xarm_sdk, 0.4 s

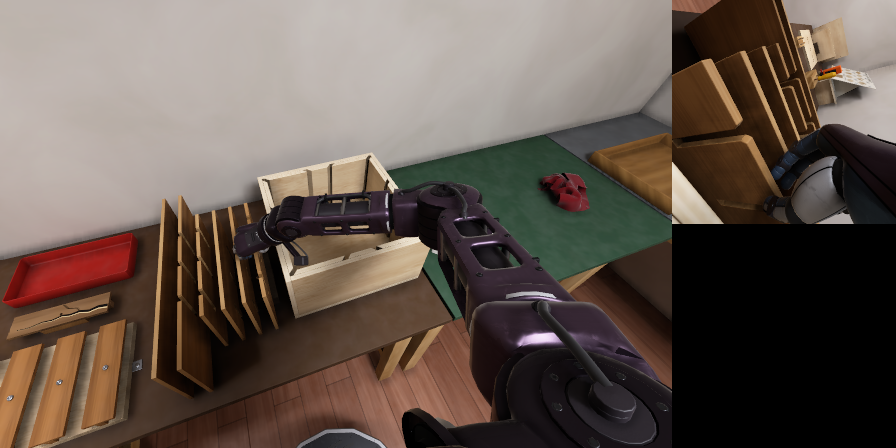R 563 -20 192, 48 -4 -88, 8 100 0, 14, tips 12 26 105, 20 53 105, 5 53 105, -9 34 56, -18 33 50. Base. Head -24 49. Camera 122 -33 746, 60 -27 -76, -41 -91 0
arm.set_servo_cartesian([562.5, -19.5, 191.7, 179.8, 28.9, 175.1])
arm.set_gripper_position(149)
arm.move_thumb(12.4, 26.3, 104.6)
arm.move_index(19.8, 53.1, 105.4)
arm.move_middle(5.2, 52.8, 105.3)
arm.move_ring(-8.5, 34.0, 55.6)
arm.move_little(-18.3, 33.0, 50.2)
base.move(0.0, 0.0, 0.0)
head.move(-24.0, 49.0)

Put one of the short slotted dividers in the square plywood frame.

arm.set_servo_cartesian([565.5, -20.0, 174.0, 180.0, 30.2, 175.2])
arm.set_gripper_position(0)
arm.move_thumb(12.5, 31.2, 104.2)
arm.move_index(19.9, 44.6, 105.4)
arm.move_middle(5.2, 46.2, 105.3)
arm.move_ring(-8.6, 34.2, 54.9)
arm.move_little(-18.1, 33.1, 50.2)
base.move(-0.2, -0.1, 0.0)
head.move(-23.9, 49.0)
